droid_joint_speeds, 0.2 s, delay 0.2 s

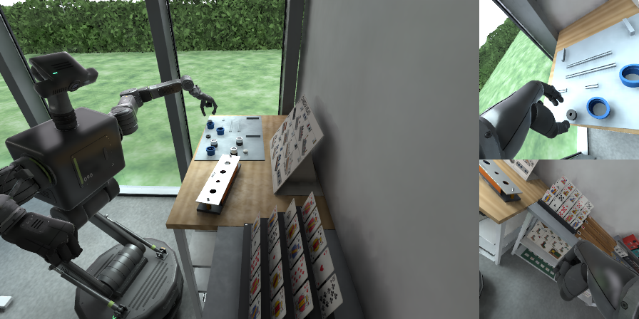R joints 121 93 -78 137 -82 80 -152, 342 -306 167, 0 0 -100, 94 33 0, 0, tips 21 44 80, 17 48 125, 6 43 74, -10 40 66, -22 39 59. L joints 104 128 -85 92 81 -62 10, 184 753 71, 0 0 -100, -70 -71 0, 40, tips 15 -19 125, 24 -74 126, 6 -74 125, -10 -40 66, -21 -39 60. Torso joints 182. Base. Camera 837 -506 654, -29 78 -55, 94 33 -3

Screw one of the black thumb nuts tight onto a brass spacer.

[-0.02, 0.01, -0.02, 0.01, -0.02, -0.02, 0.00, 1.00, 0.000, 0.000, 0.000, 0.000, 0.000, 0.000, 0.000, 0.000, 0.000, 0.000, 0.000, 0.000, 0.000, 0.000, 0.000, 0.12, 0.01, -0.30, -0.01, -0.10, 0.19, 0.02, 0.58, 0.000, 0.000, 0.000, 0.000, 0.000, 0.000, 0.000, 0.000, 0.000, 0.000, 0.000, 0.000, 0.000, 0.000, 0.000, 0.006, 0.000, 0.000, 0.00]
